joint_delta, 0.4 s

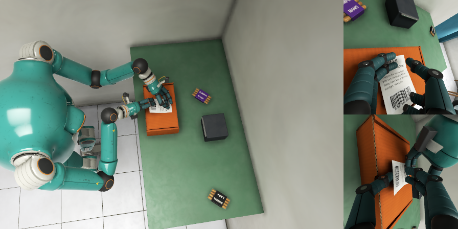R joints 47 15 -47 121 -6 -83 58, 486 59 913, 80 34 -50, 54 -4 84, 23, tips 0 -23 146, 12 17 146, -12 17 146. L joints 45 7 2 104 37 -88 106, 570 48 907, 47 -61 -64, -31 -79 53, 18, tips 0 19 146, 12 -18 146, -12 -14 145. Torso joints 452. Base. Camera 450 -438 2116, 10 33 -94, 99 -16 5

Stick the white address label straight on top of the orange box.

R498499498510499492499501t500500499i500501500m500501500 L496498500492500506496513t500501500i500501500m500473506 B500500500
